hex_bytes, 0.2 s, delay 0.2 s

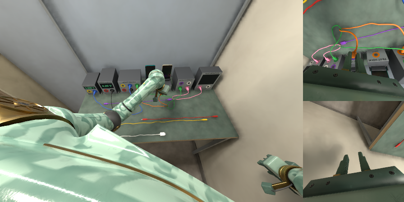R 487 512 20, 33 91 24, -58 0 81, 30. L 68 532 449, 21 91 35, -88 2 48, 12. Base. Head 27 54. Camera 656, 0 81 58, 100 0 0

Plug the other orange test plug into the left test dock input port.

800800800800800800BAA7C191687F746804660FF8800800800800800
